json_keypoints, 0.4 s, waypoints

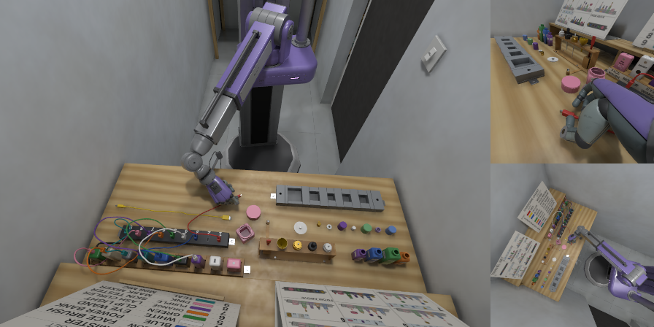R 598 -192 21, -18 45 -87, 93 37 0, 6, tips 18 30 104, 18 65 105, 6 36 86, -9 31 78, -18 33 70. Base. Camera 1024 -173 891, -55 3 -83, 9 100 -2
{"arm": {"points": [619.5, -245.9, 125.5, 586.3, -196.3, 20.6, 610.1, -186.8, 20.7], "thumb": [17.8, 29.9, 103.9], "index": [18.3, 65.1, 104.7], "middle": [6.1, 35.8, 86.4], "ring": [-8.6, 31.3, 78.3], "little": [-18.2, 32.6, 69.8]}, "base": [0.0, 0.0, 0.000]}

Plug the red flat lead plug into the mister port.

{"arm": {"points": [624.2, -242.1, 116.1, 591.1, -193.9, 10.5, 615.8, -184.1, 10.6], "thumb": [17.8, 28.9, 104.2], "index": [18.1, 66.0, 105.0], "middle": [5.9, 35.8, 86.7], "ring": [-8.7, 31.0, 78.0], "little": [-17.9, 32.6, 70.5]}, "base": [0.1, -0.4, 0.000]}
